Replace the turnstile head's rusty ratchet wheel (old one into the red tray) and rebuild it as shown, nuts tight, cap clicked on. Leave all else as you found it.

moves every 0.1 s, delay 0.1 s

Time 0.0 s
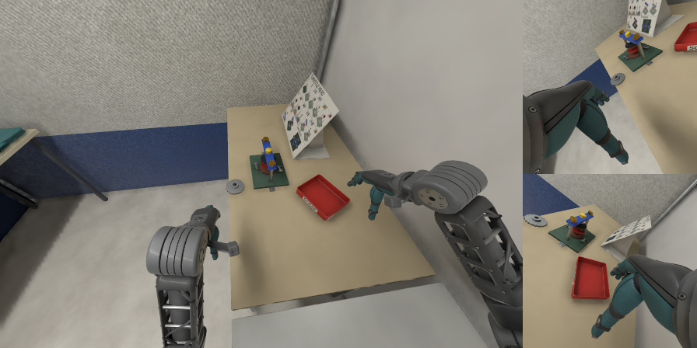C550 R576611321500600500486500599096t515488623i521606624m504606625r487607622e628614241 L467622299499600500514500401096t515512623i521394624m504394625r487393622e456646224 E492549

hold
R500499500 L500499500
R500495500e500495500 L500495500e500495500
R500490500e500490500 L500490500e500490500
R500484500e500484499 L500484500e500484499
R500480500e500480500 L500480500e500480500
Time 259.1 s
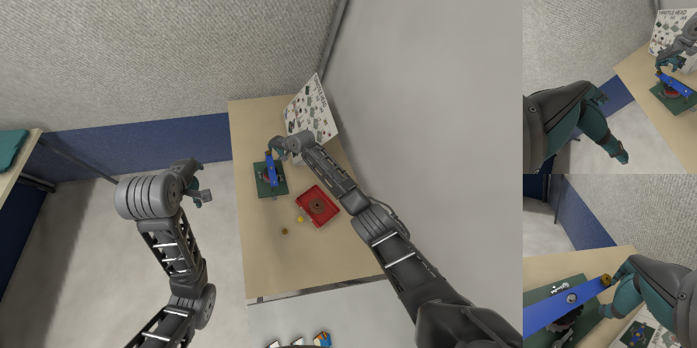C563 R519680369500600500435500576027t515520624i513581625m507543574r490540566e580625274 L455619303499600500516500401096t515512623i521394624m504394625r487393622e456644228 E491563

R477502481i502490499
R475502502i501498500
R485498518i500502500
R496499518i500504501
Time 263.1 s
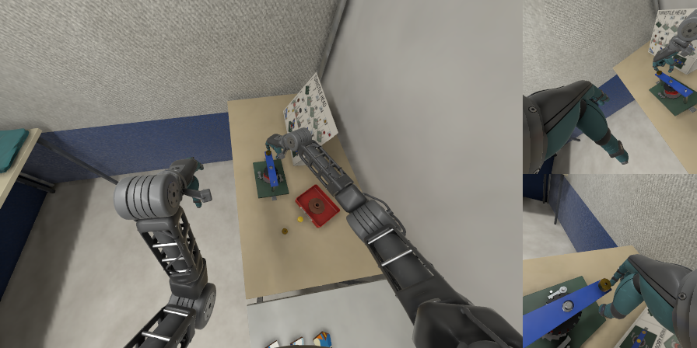C563 R516680371500600500435500576026t515520624i514579626m507543574r490540566e577623276 L454618302499600500516500401096t515512623i521394624m504394625r487393622e456644228 E491563

R492501507i501493499
R476499506i500497500
R473499503i500501501
hold
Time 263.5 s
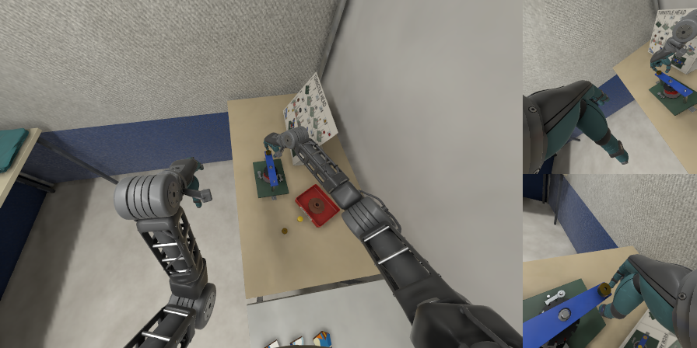C563 R511680374500600500435500576023t515520624i515572625m507543574r490540566e573621278 L454618302499600500516500401096t515512623i521394624m504394625r487393622e456644228 E491563

hold
R501500500
hold
hold
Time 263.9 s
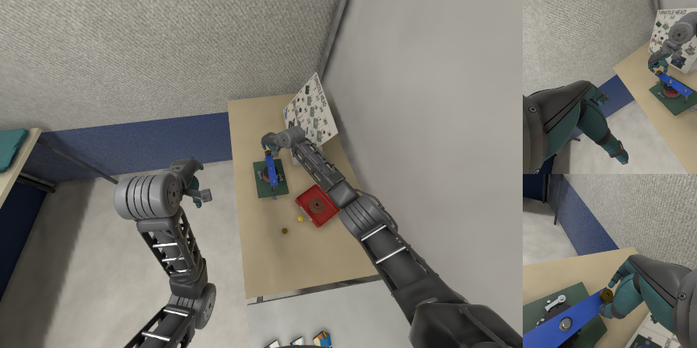C563 R510680374500600500435500576024t515520624i515574626m507543574r490540566e571621279 L454618302499600500516500401096t515512623i521394624m504394625r487393622e456644228 E491563

Rt499504500i500495500
Rt499505500i500493500
Rt500505500
Rt500504500i500493500
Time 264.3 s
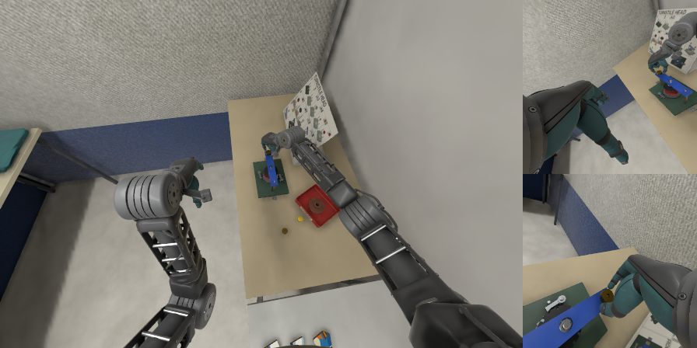C563 R510680374500600500435500576018t515523624i515569626m507543574r490540566e570621279 L454618302499600500516500401096t515512623i521394624m504394625r487393622e456644228 E491563

Rt500504500i500493500
Rt500504500i501493500
Rt500502500i501493500
Rt501507498i502491497r500500499
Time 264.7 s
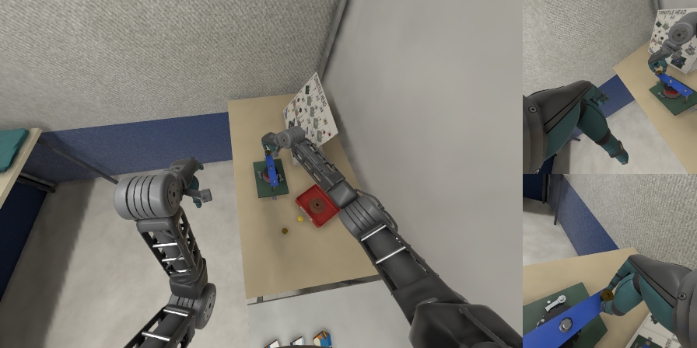C563 R510680374500600500435500576012t515526625i515563626m507543574r490540566e571621279 L454618302499600500516500401096t515512623i521394624m504394625r487393622e456644228 E491563

Rt502517495i503482493m500500497r500500497
Rt503526491i505475489
Ri504475489m500500497r500500497
R500499500500505500500t503526491i505474489m500500497r500500497
R500499500500511500500m500500497
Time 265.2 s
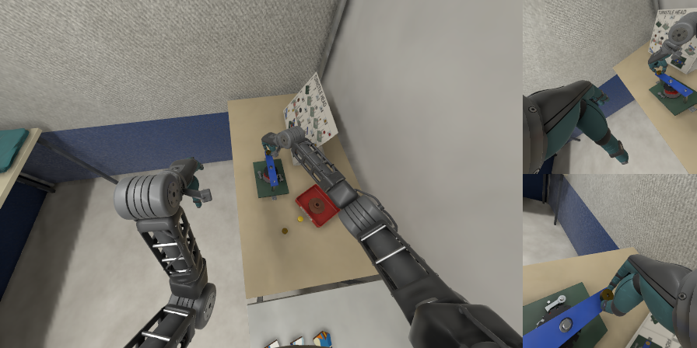C563 R510680374500600500435500576010t515528624i515562626m507543571r490540563e570621279 L454618302499600500516500401096t515512623i521394624m504394625r487393622e456644228 E491563

R499499499500515500500m500500497r500500497
R500499500500516500500m500500497r500500497
R500499500500516500500
R500499500501516500500t507525491m500500497r500501497
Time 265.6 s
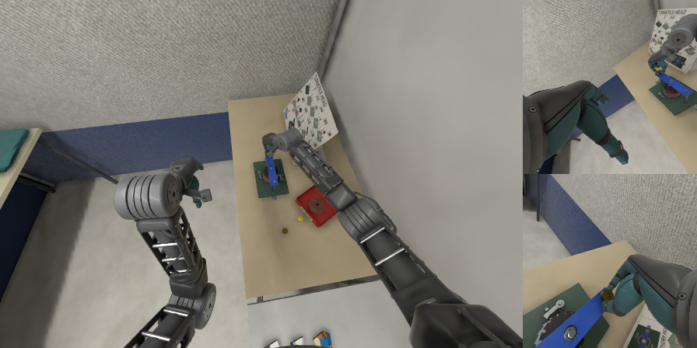C563 R510680374500600500449500586010t512528624i515562626m507543568r490540559e570623277 L454618302499600500516500401096t515512623i521394624m504394625r487393622e456644228 E491563

R500499500501516500500
R501499501500515499500m500500497
R501499501500512499500t509525491m500501498r499501499
R501499500500509500500
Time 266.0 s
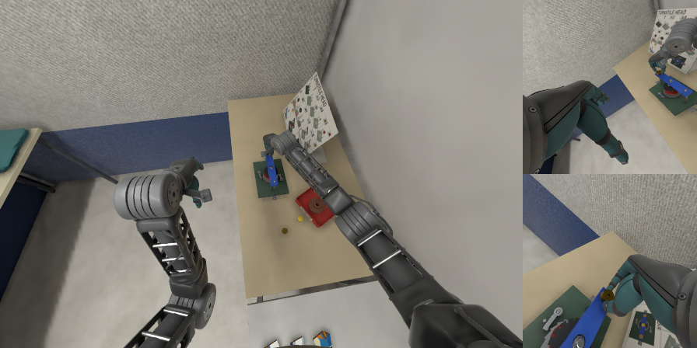C563 R510680374500600500470500596010t511528624i516561625m507544564r490541557e568625276 L454618302499600500516500401096t515512623i521394624m504394625r487393622e456644228 E491563

R501499500500507500500
R500499500500506500500
R500499500500505500500
R500499500500505500500
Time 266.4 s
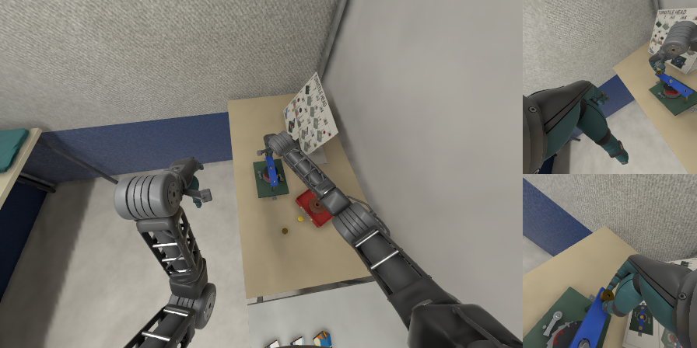C563 R510680374500600500478500598010t512528624i516561626m507544563r489542556e567625275 L454618302499600500516500401096t515512623i521394624m504394625r487393622e456644228 E491563

R500499500500506500500t510526491m500501499r500501500
R500499500500506500500
R500499500500506500500
R500500500500499500500
